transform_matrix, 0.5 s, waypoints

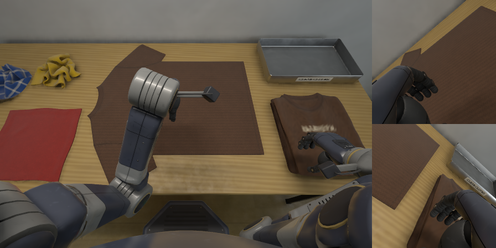R 280 -355 937, 0 0 -100, 100 0 0, 53, tips 15 13 124, 21 80 126, 4 81 125, -12 81 122, -28 81 110. L 409 37 1002, 0 0 -100, -100 0 0, 53, tips 15 -13 124, 21 -80 126, 4 -81 125, -12 -81 122, -28 -81 110. Base. Head 0 60. Camera 99 -1 1449, 50 0 -87, 0 -100 0
right matrix: 0.000 1.000 -0.004 0.280 1.000 0.000 0.002 -0.355 0.002 -0.004 -1.000 0.937; gripper: 0.053; thumb: 0.015 0.013 0.124; index: 0.021 0.080 0.126; middle: 0.004 0.081 0.125; ring: -0.012 0.081 0.122; little: -0.028 0.081 0.110
left matrix: 0.000 -1.000 0.000 0.409 -1.000 0.000 -0.001 0.037 0.001 0.000 -1.000 1.002; gripper: 0.053; thumb: 0.015 -0.013 0.124; index: 0.021 -0.080 0.126; middle: 0.004 -0.081 0.125; ring: -0.012 -0.081 0.122; little: -0.028 -0.081 0.110
base: 0.000 0.000 0.000
head: 0.000 1.050

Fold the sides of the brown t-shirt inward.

right matrix: 0.000 1.000 -0.002 0.297 1.000 0.000 0.002 -0.337 0.002 -0.002 -1.000 0.936; gripper: 0.040; thumb: 0.015 0.019 0.124; index: 0.021 0.075 0.126; middle: 0.004 0.074 0.125; ring: -0.012 0.075 0.122; little: -0.028 0.077 0.110
left matrix: 0.000 -1.000 -0.002 0.385 -1.000 0.000 0.003 0.114 -0.003 0.002 -1.000 0.975; gripper: 0.040; thumb: 0.015 -0.019 0.124; index: 0.021 -0.074 0.126; middle: 0.004 -0.074 0.125; ring: -0.012 -0.075 0.122; little: -0.028 -0.077 0.110
head: -0.001 1.051
